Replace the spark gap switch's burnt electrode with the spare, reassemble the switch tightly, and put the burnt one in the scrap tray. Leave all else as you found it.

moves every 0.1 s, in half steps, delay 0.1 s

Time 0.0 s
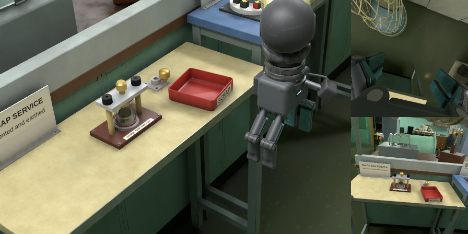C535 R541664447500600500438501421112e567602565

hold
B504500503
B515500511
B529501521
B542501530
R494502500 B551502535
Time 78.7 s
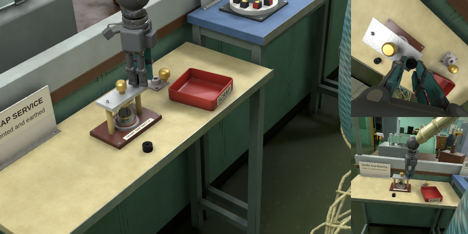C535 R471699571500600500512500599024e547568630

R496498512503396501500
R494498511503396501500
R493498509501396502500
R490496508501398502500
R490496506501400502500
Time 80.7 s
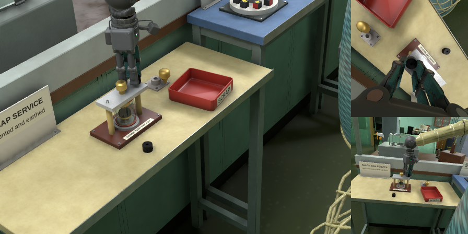C535 R464699572500600500485500401024e546599649

R506500510498584501500
R508508510497602499500
R508504510499604498500
R511500506499602498500e504466488
R514500503498600501500
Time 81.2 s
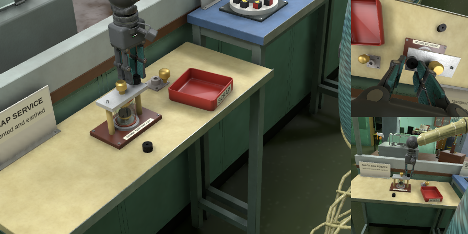C535 R465699575500600500423500436030e548594648

R512498502500600500500
R512498502499600498500
R513500499500598500500
R513500495500598500500
R511498491498600501500e499460472
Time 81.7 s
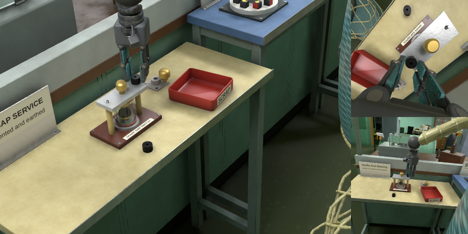C535 R469699575500600500406500535030e549583643

R510498492498602501500e500454468
R509498490499604498500
R505498487499604498500
R503500486500604500500
R501500487500606500500e493454447
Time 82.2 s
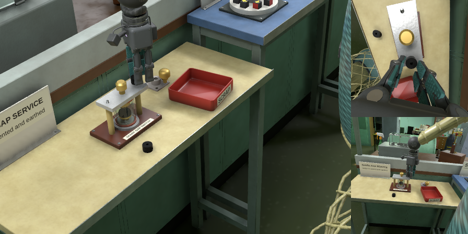C535 R471699572500600500478500598030e548571633

R500498485498608501500e490454439
R496498484498608501500e490456435
R493498488499608498500e489458431
R490500491499608498500
R491500493500594500470
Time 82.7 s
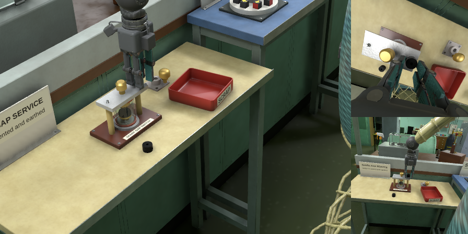C535 R470699569500600500573500568030e545559615

R499498498500520500500
R506498504500440500500
R508498510501404502500e511532563
R507498512501398502500e512534564
R505496513500398500500e512538566
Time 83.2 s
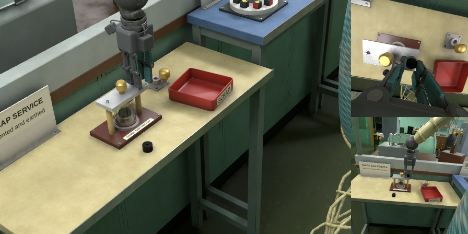C535 R471699569500600500556500583024e546563623

R504494514500398500500
R501496513501398502500
R498496512503398501500
R496496510502400499500
R494498511500400500500
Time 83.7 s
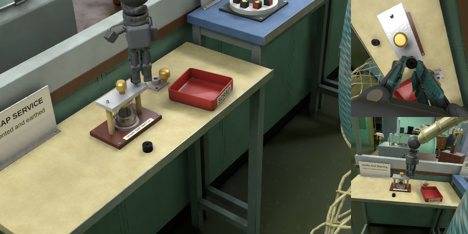C535 R471698573500600500462500593024e549575638

R493500509500398500500
R492500508500406500500e501532523
R493500503500442500500e500516511
Re502504504
hold
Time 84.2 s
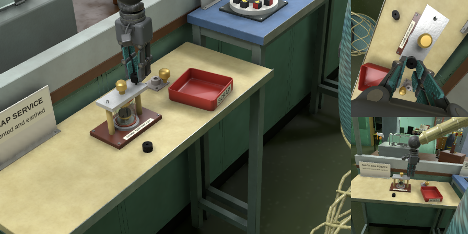C535 R469698575500600499410500544024e549582644

hold
R502492499
R503484497
R510478492500502500500
R519480483500506500500
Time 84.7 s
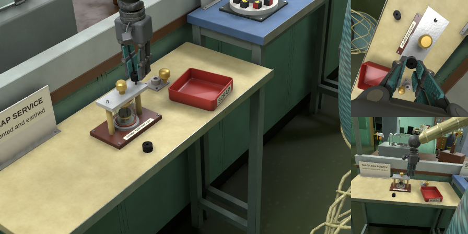C535 R469696575500600499410500543024e550581644

R535494468500510500500
R547512457500514500500
R555534449500518500500
R558552448500520500500
R554564452499516498500
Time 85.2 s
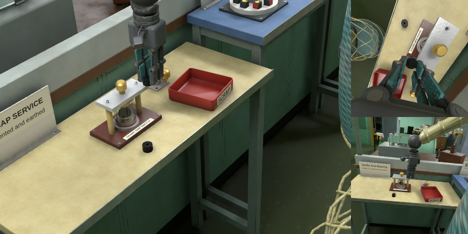C535 R481699564499600500416500554024e549576639

R546568459499514498500
R532570472500510500500
R515566485500506500500
R508564494
R502560499
